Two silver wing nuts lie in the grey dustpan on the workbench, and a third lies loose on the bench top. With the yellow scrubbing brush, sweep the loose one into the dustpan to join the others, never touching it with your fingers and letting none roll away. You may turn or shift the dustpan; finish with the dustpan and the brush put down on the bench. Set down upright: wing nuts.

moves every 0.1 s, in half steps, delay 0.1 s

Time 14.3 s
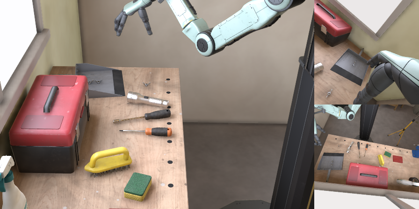C533 R479695701500600500400500495115t519487648i527625649m505626650r484626645e558686655

hold
R499500493503502504500t500501500i500499500r500498500
R501502482505504507500t500508502i500495501m500497500r500496500
R501502466508506514500t500501500i500499500m500498500r500499500
R501504453512508520500t500504501i500498501m500499500r500497500
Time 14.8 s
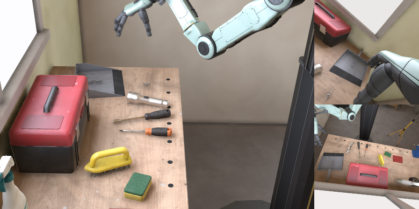C533 R479696699496600503400496497113t519491649i527622650m505624650r484623645e559688653

R501504441513512526500t500511502i500494501m500498500r500496500
R501506432513512530500t500503500i500497500r500499500
R500506429512512532500t500502500i500497500m500495500r500497500
R500508427509512533500i500499499m500495500r500496500
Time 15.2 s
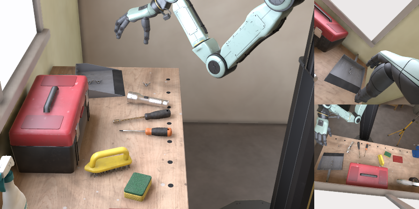C533 R478696684474595515404473505105t519496649i527618650m505621650r484621645e572705634

R500508422506512535500t500501500i500496500m500495500
R499510419503512536500t500501500i500499500m500499500r500496500
R499510410497512535500t500512501i500495501m500497500r500496500
R497510402493510533500t500499500i500499500m500498500r500499500
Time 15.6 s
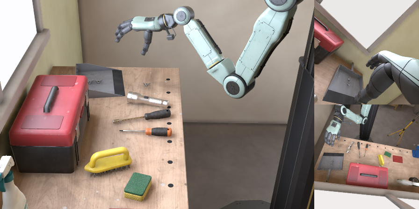C533 R477698666452585520415449513099t519498649i527615650m505617650r484615645e588714615

R495510397488510530500t500501499i500497499m500495500r500496500
R493510393482510524500t500500499i500498499m500495500r500496500
R493510393480508516500t500502499i500496500m500495500r500495500
R492510395476508510500t500504500i500496500m500495500r500496500
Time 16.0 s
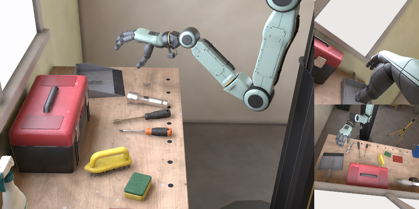C533 R476699646439578517426437525092t520501649i527612650m505612650r484611645e601717604

R491508397475508504500t500505500i500495500m500495500r500496500
R490508394474508502500t500507500i500497500m500498500r500495500
R490508394474508502500t501518500i500491501m500495500
R491506397476508503500t500501500i500497500m500497500
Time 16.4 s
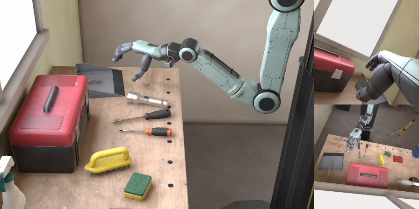C533 R474701620437578505431441543078t520510649i527605650m505607650r484606645e607717601

R492506395477508501500t500501500i500496500m500495500r500497500
R492508395475508500500t500502500i500499500m500498500r500495500
R489508396477508496500t500516499i500492500m500496500
R489506396478508490500t500501500i500497500r500498500
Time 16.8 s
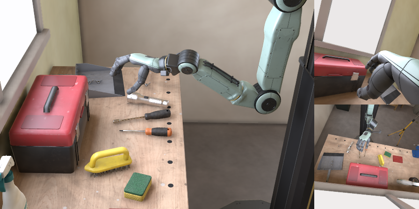C533 R472702599437577497435449556070t520513649i527601650m505603650r484602645e605717600

R487504395479510484500t500499500i500497500m500495500r500497500
R488504393482512479500t500497500m500499500r500499500
R487506396487514474500t500501500i500497500m500497500r500496500
R486506401490516469500t500499500i500499500m500499500r500496500
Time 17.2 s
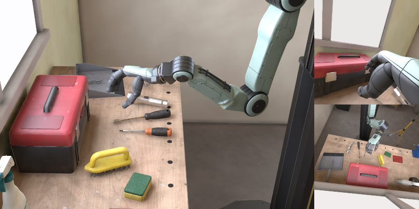C533 R470704573448585492436468570062t520517649i527597650m505599650r484599645e586714590

R487504413491520470500t500510499i500493499m500496499r500495500
R490504428494524474500t500501500i500498500m500499500r500499500
R493506443496528479500t500504500i500496500m500496500r500497500
R493508450498528483500i500498500m500496500r500496500
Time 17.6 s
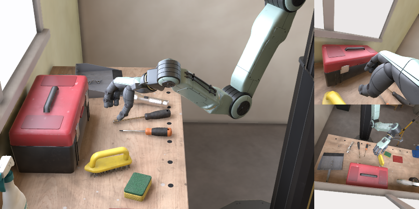C533 R468706556464593495446483582055t520520649i527593650m505596650r484595645e569706576

R491516447502520480500t500503500i500496500m500495500r500495500
R488526436507510474500m500495500r500496500
R486538435508506477500t500501500i500499500m500499500
R486552447506510485500t500511498i500494499m500498499
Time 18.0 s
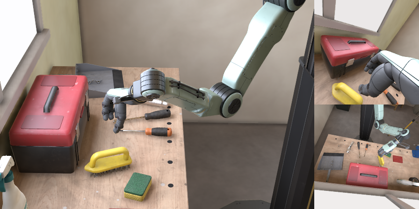C533 R467712543479598503453487587048t520523649i527589650m505591650r484590645e559697564

R492552466502514492500t499500500i500499500m500499500
R496538486499512497500t500505499i500496499m500498500
R497522496497508501500t500496501i500503501
hold
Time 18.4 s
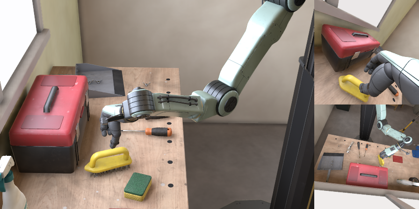C533 R466720539483598506461488591042t520527648i527586649m505589649r484589645e556693560

R500500500500500500500t500497501
hold
R500500500t500501500i500498500
R499508502t500503500i500497500m500497501r500497500
R496520503t500505499i500496499m500499500
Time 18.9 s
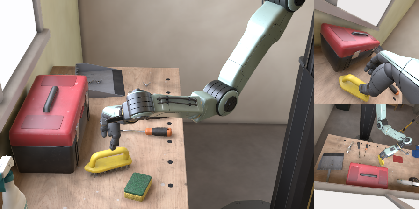C533 R465721539483598506461488591045t519525649i527588650m505589649r484589645e556693560

R495528502t501514497i500492498m500497499
R492532502t500501500i500499500m500498500
R492536502t500497501
R495536502i500504501
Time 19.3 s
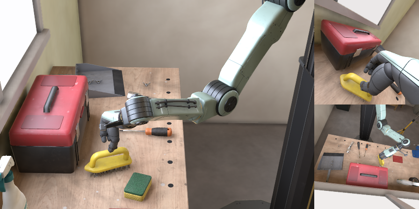C533 R464727539483598506461488591033t520532648i527583650m506586649r484587645e556694561

R495532502
R495526502
R497516501
R500508500
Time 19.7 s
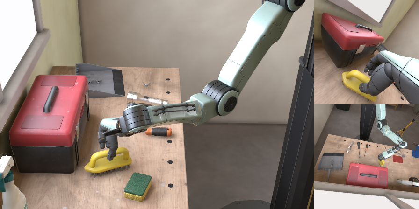C533 R463733539483598506461488591039t520527649i527585650m506585650r484587645e556694561

hold
hold
Rt500501500i500499500
Rt500505500i500496500m500496500r500496500
Rt500506500i500494500m500495500r500495500
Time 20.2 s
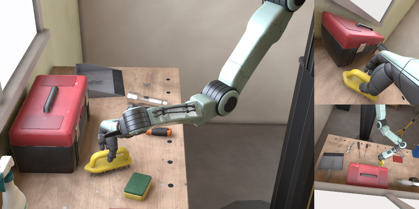C533 R463734539483598506461488591037t520528649i527584650m506585650r484586645e556694561

Ri500494500m500495500r500495500
Rt500505500i500494500m500495500r500495500
Rt500505500i500494500m500495500r500495500
Ri500494500m500495500r500495500
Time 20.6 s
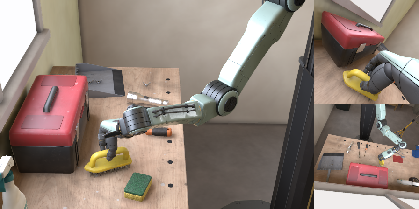C533 R463734539483598506461488591025t520534649i527578650m506578650r484579645e556694561

Rt500499500i500499500m500495500r500495500
Rt500502499i500497499m500499499r500495500
Rt501510497i500494498m500499499r500494500
Rt501518495i500491497m500498498
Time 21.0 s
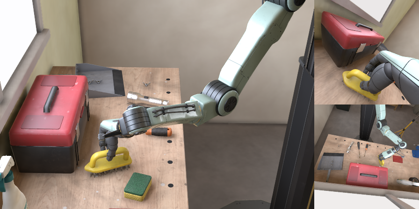C533 R463734539483598506461488591023t520534649i527576650m506576650r484573646e556694561

Rt502521494i500489497m500496499r500497499
Rr500497499
Rt501519495i500488497r500496499
Rr500497499
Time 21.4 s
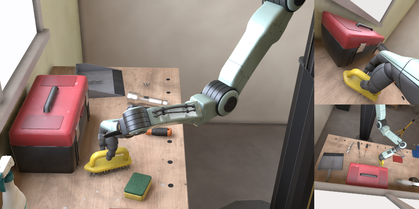C533 R463734539483598506461488591021t520535649i527576650m505575650r484572646e556694561

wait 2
R499482502
R499462502500498500500
R500438500500496500500
R503424504499492502500
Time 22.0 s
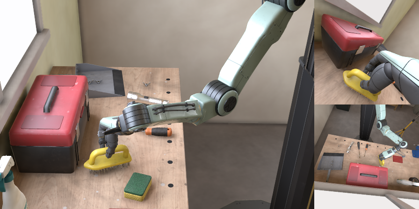C533 R463729539483598506460488591021t520535649i527576651m505575650r484573646e556693561

R510432519498490508500
R517448539496490516500
R519462552494488519500
R523474561495482522500
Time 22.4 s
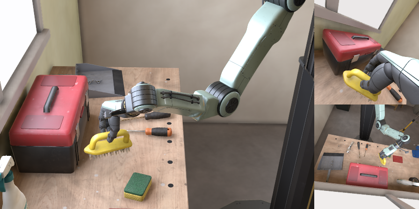C533 R465715545474597501454487588021t520535649i527576651m505575650r484573646e562700567

R527484570497480526500
R533490580498484529500
R536492588499486531500
R536494596504488530500
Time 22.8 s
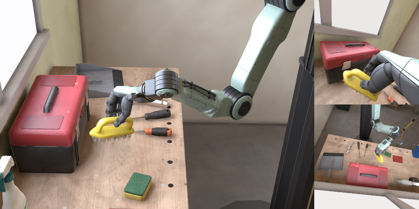C533 R469712558459591494446481582021t520535649i527576651m505575650r484573646e575709579

R539496599508490527500
R539498599509490521500
R539502599512490516500t500519494r500496498
R536504600515492510500
